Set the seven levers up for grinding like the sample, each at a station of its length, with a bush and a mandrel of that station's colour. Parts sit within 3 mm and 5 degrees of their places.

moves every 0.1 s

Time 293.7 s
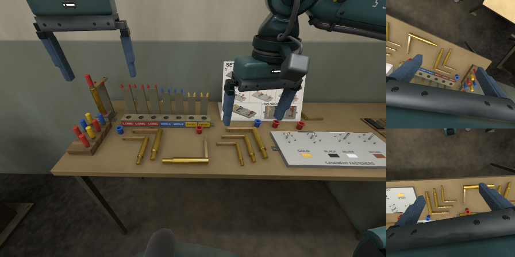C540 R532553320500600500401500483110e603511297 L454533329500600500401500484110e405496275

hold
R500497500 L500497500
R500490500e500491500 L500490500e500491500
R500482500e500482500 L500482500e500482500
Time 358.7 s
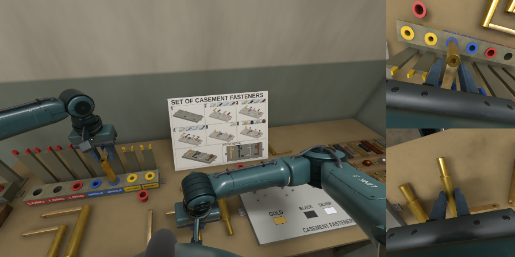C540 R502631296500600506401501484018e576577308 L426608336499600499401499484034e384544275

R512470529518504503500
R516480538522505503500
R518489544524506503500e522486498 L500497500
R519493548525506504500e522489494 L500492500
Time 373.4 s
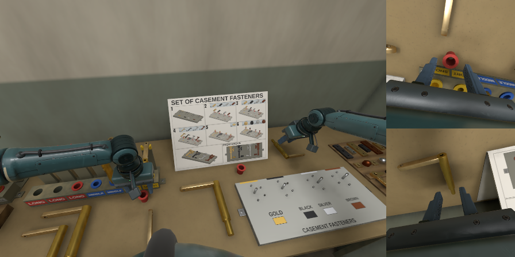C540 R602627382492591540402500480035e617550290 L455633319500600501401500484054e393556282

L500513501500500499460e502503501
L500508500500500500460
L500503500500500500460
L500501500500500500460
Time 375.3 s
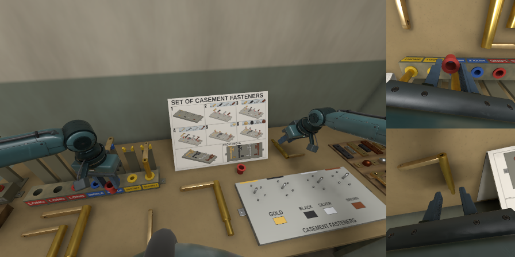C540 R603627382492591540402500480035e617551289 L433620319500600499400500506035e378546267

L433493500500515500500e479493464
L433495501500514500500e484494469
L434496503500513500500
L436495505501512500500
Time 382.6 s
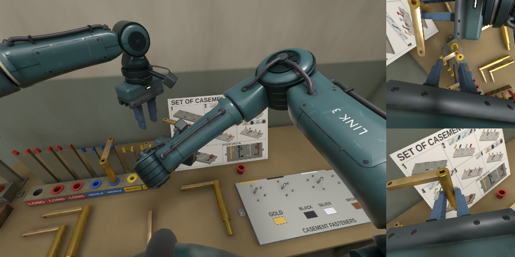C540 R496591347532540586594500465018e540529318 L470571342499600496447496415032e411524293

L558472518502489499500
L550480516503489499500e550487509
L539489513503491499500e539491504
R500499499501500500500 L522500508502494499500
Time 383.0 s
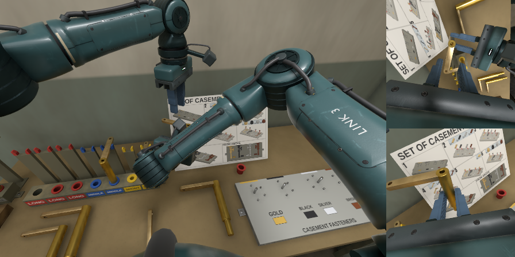C540 R496590347532540586594500465018e539529318 L490564348500600499461499408032e433519298

L509508504501497500500
R499500500 L502511502501498500500
L500510501
hold
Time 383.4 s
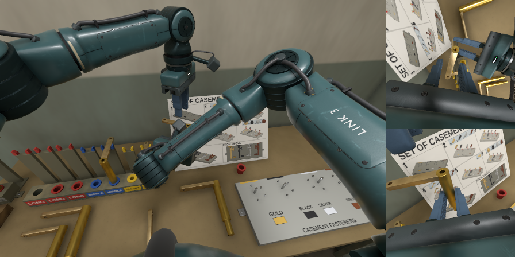C540 R496590347532540586594500465018e539529318 L491568349500600500463500407032e435521299

hold
hold
L500504498
L500508496499501500500
L500514496
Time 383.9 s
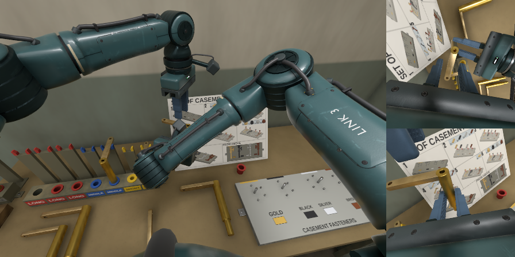C540 R496590347532540586594500465018e539529318 L491569348500600500463500407032e434522299

L500519497499500500500
L499523498
L499523499
L500520500
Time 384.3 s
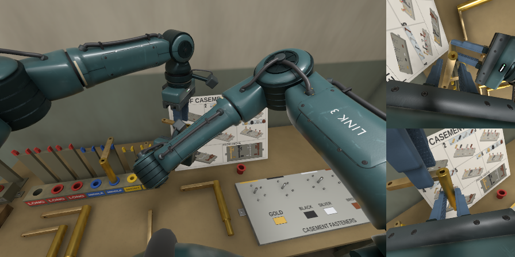C540 R496590346532540586594500465018e539529318 L491579347500600499463499407032e433527300

L501515499500500500468
L500508499
L500503500
hold
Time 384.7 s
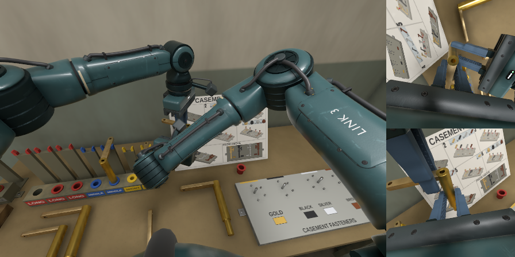C540 R496590346532540586594500465018e539529318 L491583347500600499463499407016e432529300

hold
hold
hold
R500499500500500500515
hold
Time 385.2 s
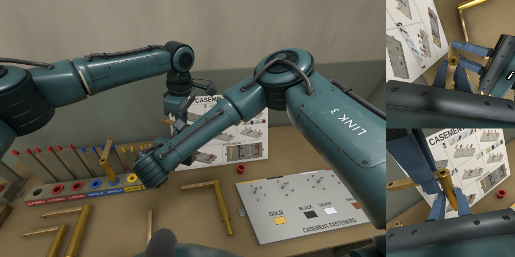C540 R496590347532540586594500465026e539529318 L491583347500600499463499407015e433529300

hold
hold
R499500498
R498499495e495494498
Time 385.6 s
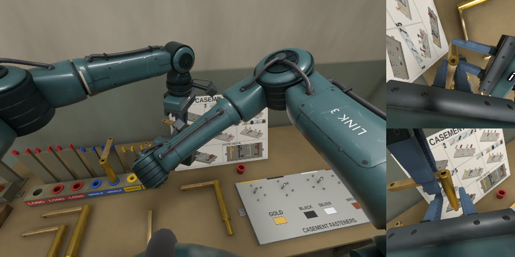C540 R495590346532540586594500465033e539529318 L491584347500600499463499407015e432529300

R497496490e491489496
R494492484e485484493
R491490478499501502500e483481491 L496498498
R488491474497502505500e482478489 L491497496500502499500
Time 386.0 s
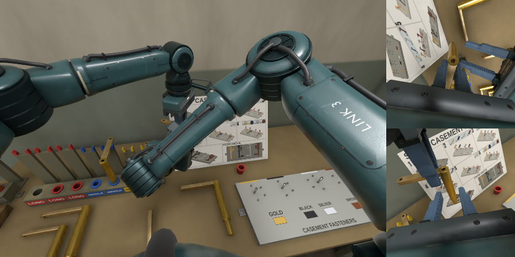C540 R493587338532542585594502465033e534522315 L490583346500600499462499407015e432529300

R484497470493504510512e481479487 L482495491499506499500
R478506465488508517500e486489491 L472493486498512500500e471494493
R472515460484511521500e491507499 L464493484497518500500e466494490
R470522457482513522500e492521503 L460492484496523500500
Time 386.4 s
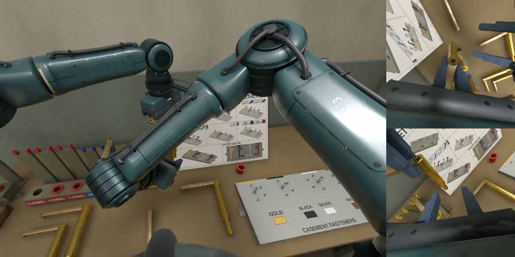C540 R484590325529561574588515454045e527518312 L479581342500600496447497415015e420527297

R470526454482515521500 L457494486495526499500
R470528451483516520500 L455496488496527499500
R471529449484516518500 L454501491498526499500
R472530448484516517500 L454506494500526498500
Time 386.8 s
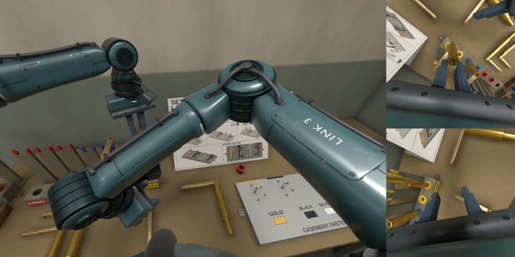C540 R470603301520586546565524428045e522531312 L457580336499600491416495446015e405529291

R473530449483518516500 L457516499502525498500e468510481
R474530450483519516500e491541496 L464527503505524498500e473512483
R476530453483520515500 L474535505506521499500e481515487
R480530459482522513500 L484538506505517500500
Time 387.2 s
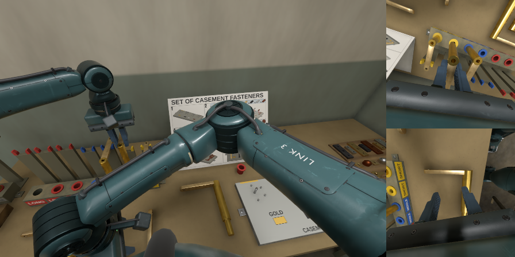C540 R459616280508598518536514408045e518548310 L443593337500600498403500477015e393535283

R485527470483519511500 L492532505503511500500
R491524483487514508500 L498522502501505500500
R497520492492508504500 L500511500
R499515497497503502500
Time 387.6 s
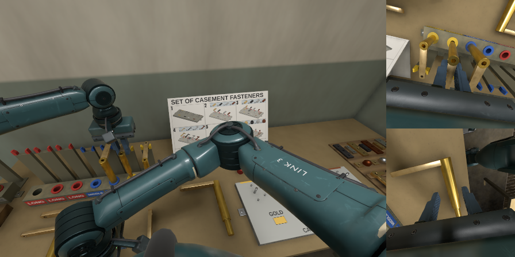C540 R455625273501600501518500402045e520560309 L442602338500600500401500484015e391540282

R500509499
R500504500500500500500
hold
hold
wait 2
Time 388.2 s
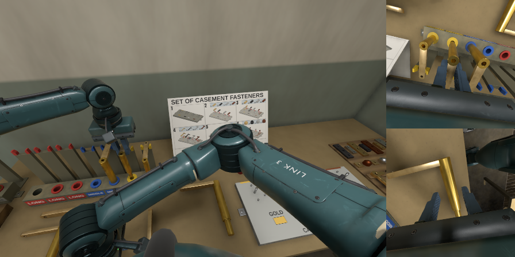C540 R455627273500600500517500401045e521562309 L442602338500600500401500484015e391540282

R500508500 L500502502
R500517501500499500500 L500506503499500501500
R500524501 L500508501
R500526501 L500507500
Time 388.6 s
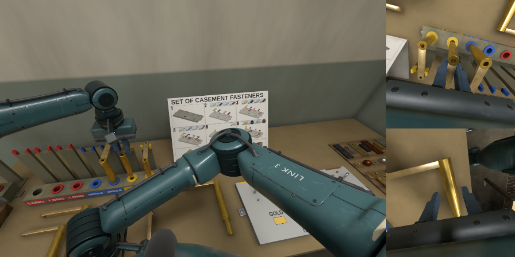C540 R455632273500600500518500402045e521565308 L442604339499600499401499484015e393541283

R500523499 L500507500
R500517499500500501460 L500506500
R500510500500500500460 L500506500
R500504501500500500461 L500506500
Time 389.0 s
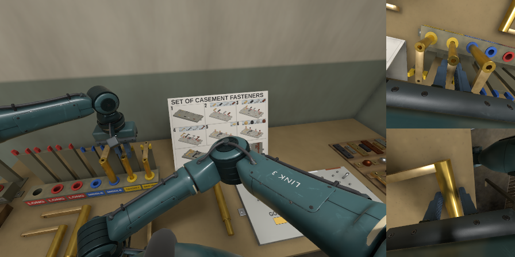C540 R455641273500600500518500402035e521569306 L442607339499600499401499484015e393543283

Re499497500 L500504499
hold
L500499500
hold
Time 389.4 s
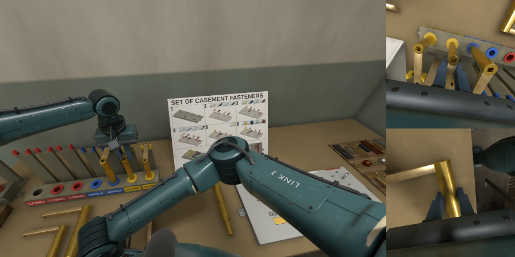C540 R455642273500600500518500402028e520569306 L442609339499600499401499484015e393543283

L500500500
L501504500
L501508500
L500510499
